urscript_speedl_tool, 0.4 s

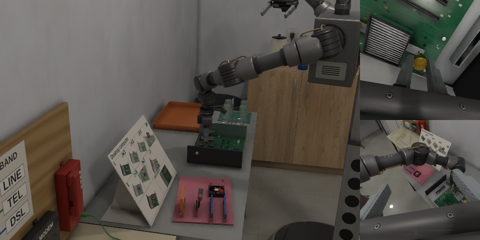R 427 226 1958, -59 50 -64, -73 1 68, 110. L 136 814 1916, 0 100 0, 0 0 -100, 23. Base. Camera 893, 0 35 94, 100 -1 0

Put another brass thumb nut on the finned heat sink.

speedl(in_tool([0.000, 0.000, 0.000, 0.00, 0.00, 0.00]), a=5) # right
rq_move(0) # right
speedl(in_tool([0.000, 0.000, 0.022, 0.00, 0.00, 0.00]), a=5) # left
rq_move(255) # left
set_base([0.000, 0.000, 0.000])
